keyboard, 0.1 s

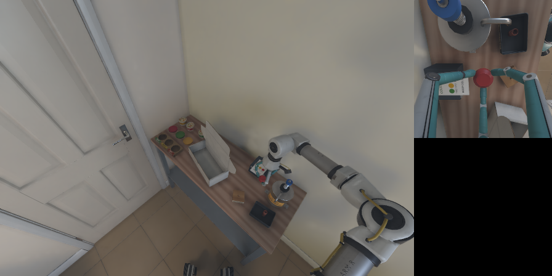R 309 817 443, 0 100 0, -96 0 -27, 37, tips 0 -24 198, 22 13 199, -21 13 199. Base. Camera 975, 0 74 68, 100 0 0

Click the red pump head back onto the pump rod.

> d12 r20 s6 x14
